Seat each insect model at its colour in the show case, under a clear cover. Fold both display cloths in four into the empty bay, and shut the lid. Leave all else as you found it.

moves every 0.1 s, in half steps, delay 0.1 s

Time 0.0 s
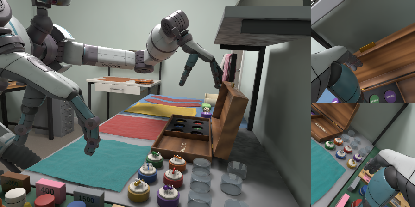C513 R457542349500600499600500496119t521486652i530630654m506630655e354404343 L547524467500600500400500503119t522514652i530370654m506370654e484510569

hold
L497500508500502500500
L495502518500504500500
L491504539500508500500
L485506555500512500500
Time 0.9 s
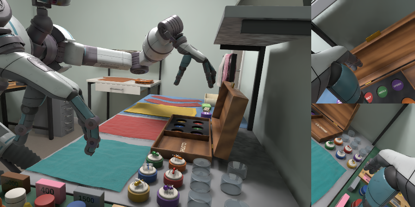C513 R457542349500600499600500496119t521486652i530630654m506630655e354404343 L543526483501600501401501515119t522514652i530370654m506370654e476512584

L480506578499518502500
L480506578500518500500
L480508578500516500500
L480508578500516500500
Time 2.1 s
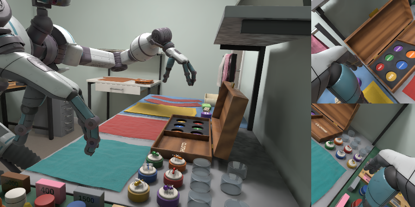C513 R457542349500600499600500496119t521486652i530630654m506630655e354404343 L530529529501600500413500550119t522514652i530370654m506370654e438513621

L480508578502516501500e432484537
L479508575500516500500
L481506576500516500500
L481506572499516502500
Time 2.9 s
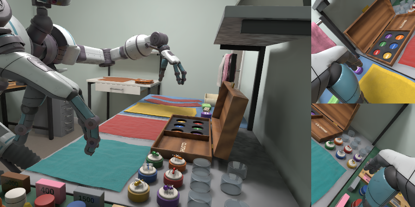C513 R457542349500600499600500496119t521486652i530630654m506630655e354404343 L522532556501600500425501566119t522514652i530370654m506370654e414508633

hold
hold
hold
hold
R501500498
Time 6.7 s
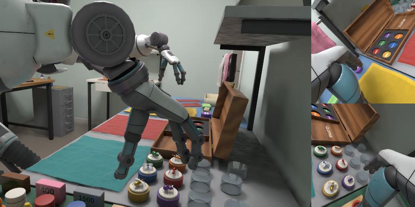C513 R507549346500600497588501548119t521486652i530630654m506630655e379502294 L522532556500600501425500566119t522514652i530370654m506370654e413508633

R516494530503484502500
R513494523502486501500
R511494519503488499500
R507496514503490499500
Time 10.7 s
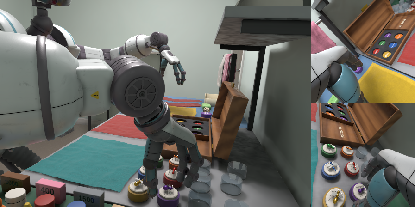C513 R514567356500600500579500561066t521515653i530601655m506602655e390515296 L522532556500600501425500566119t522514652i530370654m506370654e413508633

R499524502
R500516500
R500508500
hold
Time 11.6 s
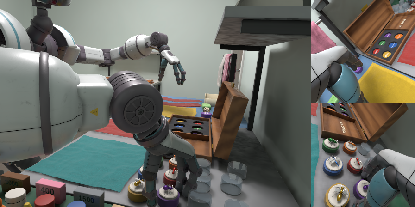C513 R514572356500600500579500561062t522516653i530600655m506599655e390516297 L522532556500600501425500566119t522514652i530370654m506370654e413508633

Rt500504500i500495500m500495500
Rt500504500i500494500m500495500
Rt500504500i500494500m500495500
Rt500504500i500494500m500495500
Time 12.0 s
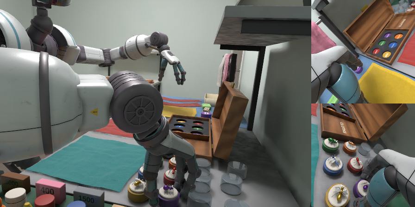C513 R514572356500600500579500561050t522522653i530593655m506593655e390516297 L522532556500600501425500566119t522514652i530370654m506370654e413508633

Rt500504500i500493500m500495500
Rt499500500i500497500m500495500
Rt500501500m500499500
Rt500507499i500496499
Rt501512498i500493498m500499499
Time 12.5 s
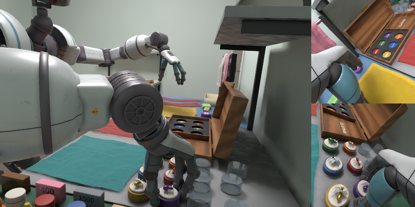C513 R514572356500600500579500561045t521522654i530588655m506588655e390516297 L522532556500600501425500566119t522514652i530370654m506370654e413508633

Rt501514498i500492498m500497499
Rt501512498i500492498
Rt501513498i500490498m500495499
hold
hold
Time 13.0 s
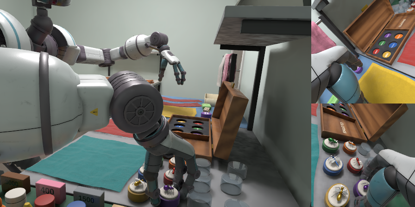C513 R514572356500600500579500561042t521525653i530587655m506588654e390516297 L522532556500600501425500567119t522514652i530370654m506370654e413508633

R500488500
R500472500
R501450503
R502436508500502500500
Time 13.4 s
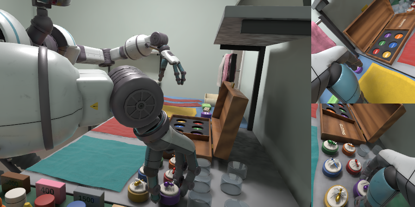C513 R514569356500600500579500561042t521524653i530587655m506588655e390516296 L522532556500600501425500566119t522514652i530370654m506370654e413508633

R507432529500508500500
R511440548500512500500
R518460567500516500500
R522480575500518500500e554528516
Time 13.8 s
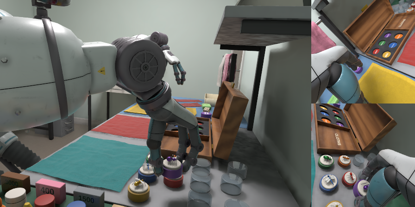C513 R515556363500600500582500557042t521524653i530587655m506588655e393516297 L522532556500600501425500566119t522514652i530370654m506370654e413508633

R526496580500520500500e561534521
R528498581500520500500e566536524
R527500583500520500500
R528500581500520500500
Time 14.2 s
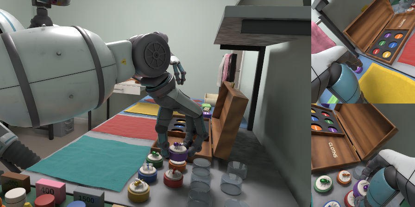C513 R520555379500600500590500544042t521524653i530587655m506588655e405523301 L522532556500600501425499566119t522514652i530370654m506370654e413508633

R526500580498520499500
R526500580498520499500
R526498580498520499500
R528500581500518500500
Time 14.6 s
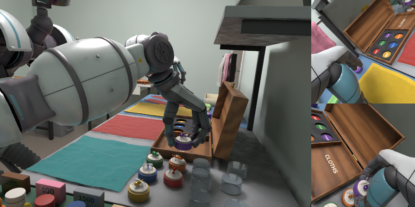C513 R526555395500600500595500531042t521524653i530587655m506588655e420531308 L522532556500600501425499566119t522514652i530370654m506370654e413508633

R528500581501518498500e576526552
R526500580501520498500e573520553
R525500581498520499500
R525498581498520499500
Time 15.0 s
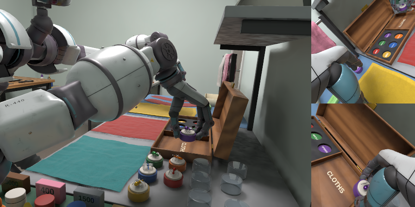C513 R531555411500600501598500517042t521524653i530587655m506588655e435536319 L522532556500600501425499566119t522514652i530370654m506370654e413508633

R528498581500520500500
R527500578500520500500
R526500580500520500500
R525498581498520499500e567506576
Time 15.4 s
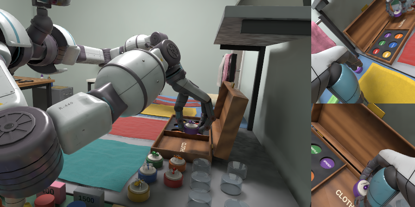C513 R537555427499600500600501504042t521524653i530587655m506588655e450541333 L522532556500600501425499566119t522514652i530370654m506370654e413508633

R528500581498520499500t502513498i499491498e565504576
R528500581498518499500e561502579
R527508578500518500500e554508581
R529512576501516498500e546508579
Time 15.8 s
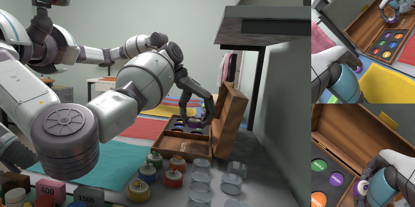C513 R542556443499600500599501490042t522524653i530587655m506588655e463542349 L522532556500600501425499566119t522514652i530370654m506370654e413508633

R529522569499514497500e539510571
R526528563498510499500e532510564
R520526549500508500500
R516518534
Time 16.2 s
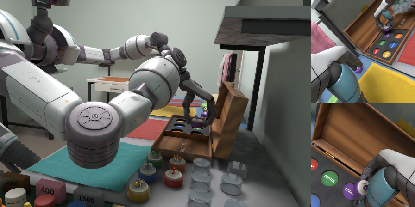C513 R547560457499600500598501481042t522524653i530587655m506587655e471544363 L522532556500600501425499566119t522514652i530370654m506370654e413508633

R508508517501502498500
hold
R500500500
hold
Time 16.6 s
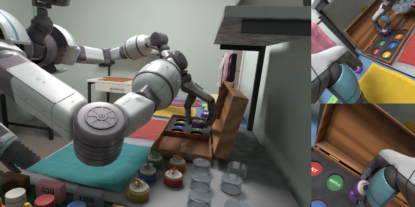C513 R549562460500600500598500479042t522524653i530587655m506587655e473545368 L522532556500600501425500567119t522514652i530370654m506370654e413508633

hold
hold
R498502499
R498506499
R498514496
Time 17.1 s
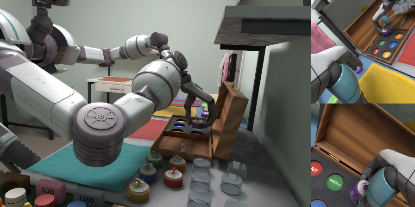C513 R549562460500600500598500479042t522524653i530587655m506587655e472545368 L522532556500600501425500566119t522514652i530370654m506370654e413508633

R498520496
R499522497
R500520500
R500516500
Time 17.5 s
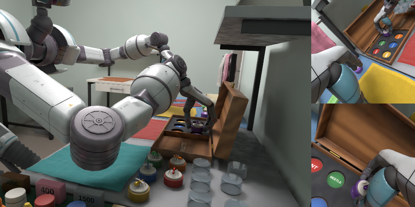C513 R549566459500600500598500479042t522524653i530587655m506587655e471547367 L522532556500600501425500566119t522514652i530370654m506370654e413508633

R500512500
R500506500
hold
hold
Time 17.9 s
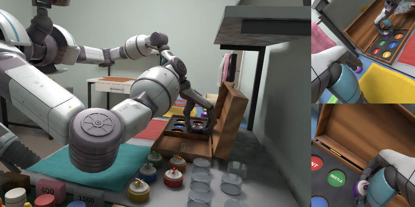C513 R549568459500600500598500479042t522524653i530587655m506587655e471549367 L522532556500600501425500566119t522514652i530370654m506370654e413508633

hold
R500504500
R500506500
R500508500
R500510500t500513498
R500510500
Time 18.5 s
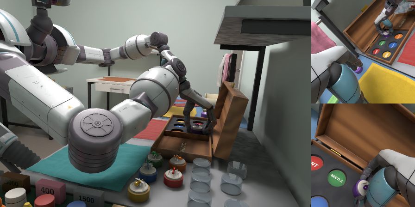C513 R549568459501600500598499479042t522524653i530587655m506587654e470549367 L522532556500600501425500566119t522514652i530370654m506370654e413508633

hold
hold
Rt500507499i500496499m500498499
Rt501500500i500500501m500501500
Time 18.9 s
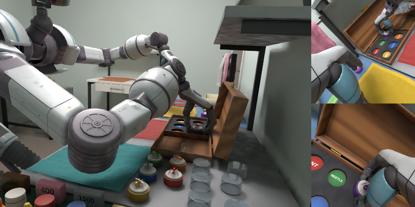C513 R548569459501600500598499479042t522524653i530587655m506587654e470549367 L522532556500600501425500567119t522514652i530370654m506370654e413508633

Rt500499500i500501500
hold
Rt500499500i500501499m500502500
Ri500501500
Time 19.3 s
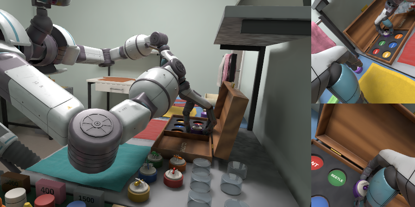C513 R548569459501600500598499479046t522522654i530589655m506588654e470549367 L522532556500600501425500566119t522514652i530370654m506370654e413508633

Rt500496500i500505500m500507501
Ri500506500m500509501
Rt499498500m500509501
Rt499500500m500509501
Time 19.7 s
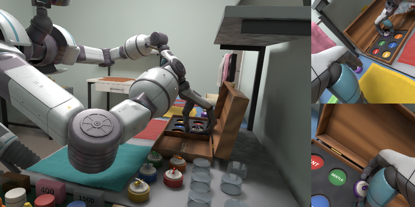C513 R548569459501600500598499479053t522519654i530594655m506590653e470549367 L522532556500600501425500566119t522514652i530370654m506370654e413508633

Rt499501500m500509502
Rm500509502
hold
Rm500508501
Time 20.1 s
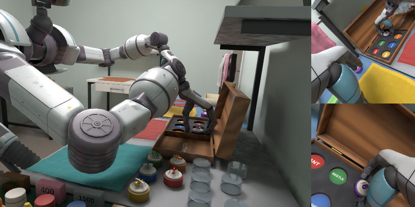C513 R548569460501600500598499479053t521520653i530595655m506594654e470549367 L522532556500600501425500566119t522514652i530370654m506370654e413508633

hold
Rt500499499
R501502498i500499500
R501494498
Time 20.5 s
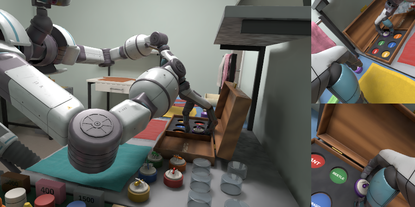C513 R548569459501600500598499479055t521520653i530596655m506596654e470549367 L522532556500600501425500566119t522514652i530370654m506370654e413508633

R501480498t500501500e507484500
R498466499m500502501e510478499
R493458496t500501501m500497500e508478498
R490458493m500495500e507482497
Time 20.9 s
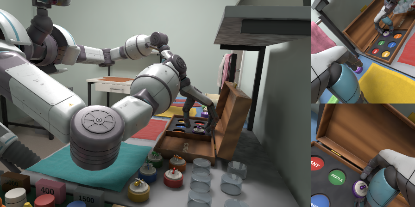C513 R548564459500600500598500479056t521521653i530595655m506601655e471547367 L522532556500600501425500567119t522514652i530370654m506370654e413508633

R489460491m500495499e506482494
R489466491e504484493
R491472492
R494480494
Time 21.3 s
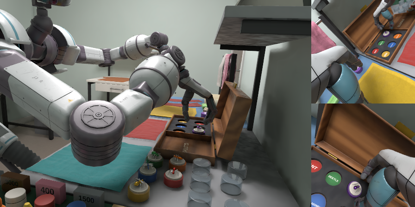C513 R546557457500600500598500479053t521521653i530594655m506595654e472544366 L522532556500600501425500567119t522514652i530370654m506370654e413508633

R497490498
hold
hold
hold
Re503486495
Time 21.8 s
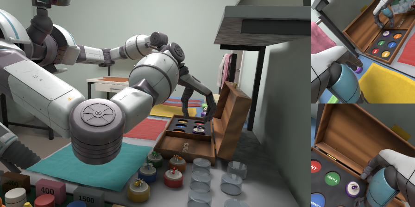C513 R545555457500600500598500479053t521521654i530595655m506595654e472543365 L522532556500600501425500566119t522514652i530370654m506370654e413508633

Re507462483
Re509442475
Re509434472
Re508434474
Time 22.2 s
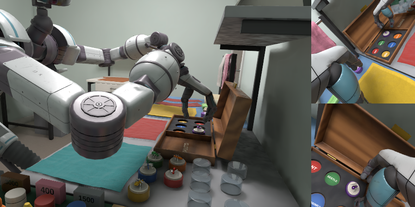C513 R545555457500600500598500479053t521521654i530594655m506595654e473536362 L522532556500600501425500566119t522514652i530370654m506370654e413508633

Re507434478
Re506434480
R501500498e505434482
R499500497e503450488
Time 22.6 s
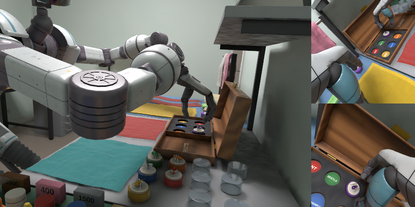C513 R545555457500600500598500479053t521521654i530594655m506595654e475523358 L522532556500600501425500566119t522514652i530370654m506370654e413508633

hold
hold
hold
R496502488500496500500t500499500i500502500m500501500
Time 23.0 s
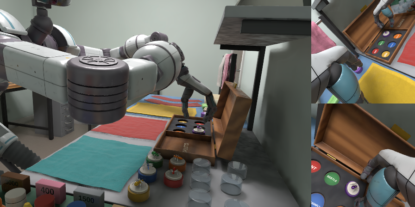C513 R545555457500600500598500479053t521521654i530594655m506595654e475517356 L522532556500600501425500566119t522514652i530370654m506370654e413508633

R492500473500492500500t500496500i500505500m500504500
R483500453500484500500i500504500
R479498438500478500500
R476500427500474500500e441494418
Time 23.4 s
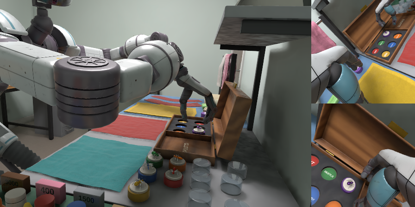C513 R543555451500600500599500487060t521518653i530599655m506599654e472517351 L522532556500600501425500566119t522514652i530370654m506370654e413508633

R474498423502474501500e435490416
R473498422502472501500e430490418
R473500422502472501500e426494420
R474500423500472500500
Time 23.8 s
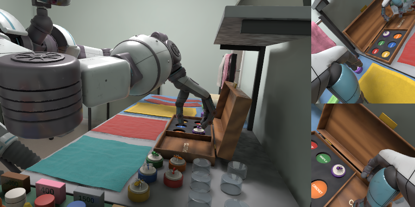C513 R538554435501600500600499506061t521517653i530599655m506599654e460516334 L522532556500600501425500567119t522514652i530370654m506370654e413508633

R474500423499472502500
R474498423502472501500
R474498423502472501500
R473500422502474501500e420482443
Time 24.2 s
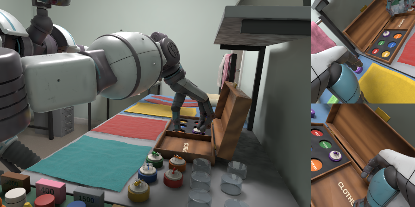C513 R533554420501600500597500525061t521517653i530599655m506599654e445515320 L522532556500600501425500566119t522514652i530370654m506370654e413508633

R475500421500474500500
R475500421500474500500
R474502423501472503500
R474504423501476503500
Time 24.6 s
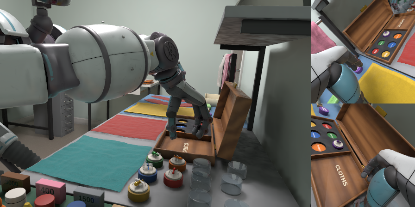C513 R528554404501600500590499543061t521517653i530599655m506599654e429512309 L522532556500600501425500566119t522514652i530370654m506370654e413508633

R474510423502480501500
R473516425500484500500
R476518424500486500500
R478516428499486502500
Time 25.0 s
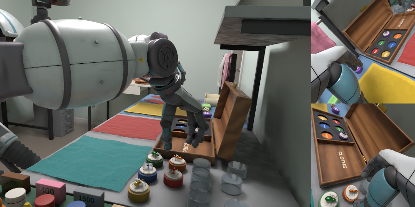C513 R522557389501600500583499555061t521517653i530599655m506599654e415510303 L522532556500600501425500567119t522514652i530370654m506370654e413508633

R478516432501488503500
R482514447502490501500
R487510462500494500500
R493506481
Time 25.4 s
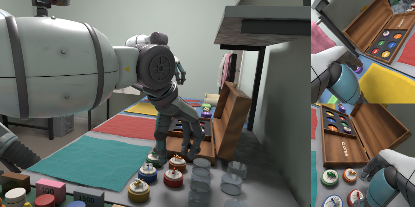C513 R518559377500600501578499562061t521517653i530599655m506599654e404509299 L522532556500600501425500567119t522514652i530370654m506370654e413508633

hold
hold
hold
hold
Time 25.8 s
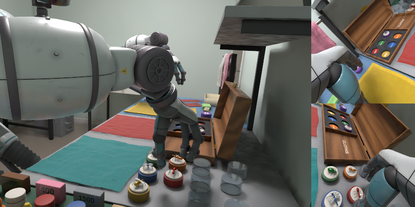C513 R518560375500600500578500562061t521517653i530599655m506599654e402509298 L522532556500600501425500566119t522514652i530370654m506370654e413508633

R501504498
R501510498e498496499
R501520498e500496500
R500526500
R500532500
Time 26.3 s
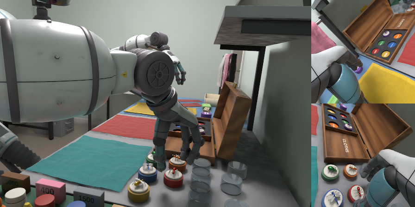C513 R518562375500600500578500562061t521517653i530599655m506599654e402508298 L522532556500600501425500567119t522514652i530370654m506370654e413508633

R498534499
R500532500
R500530500
R499524502
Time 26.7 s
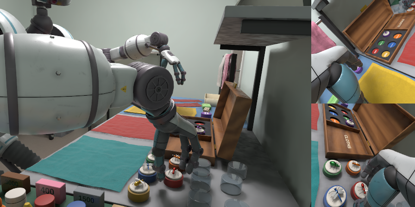C513 R518569375500600500578500562061t521517653i530599655m506599654e402510298 L522532556500600501425500567119t522514652i530370654m506370654e413508633

R500516500
R500508500
hold
hold
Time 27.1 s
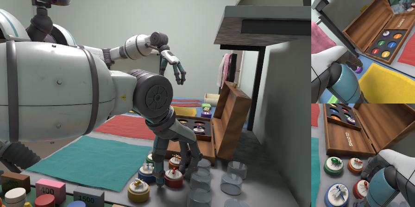C513 R518572375500600500578500562061t521517653i530599655m506599654e402511299 L522532556500600501425500566119t522514652i530370654m506370654e413508633

hold
Rt500505500i500497500m500497500
Rt500506500i500495500m500495500
Rt500506500i500495500m500495500
Rt500505500i500495500m500495500
Rt500504500i500495500m500495500
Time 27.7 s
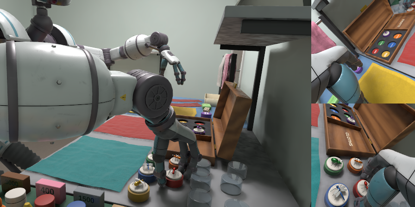C513 R518572375500600500578500562050t521523654i530594655m506594654e402511299 L522532556500600501425500566119t522514652i530370654m506370654e413508633

Rt500504500i500495500m500495500
Rt500500499i500499500m500495500
Rt500501500i500499500m500500499
Rt500507499i500497499m500500499
Rt501512498i500494499m500499499
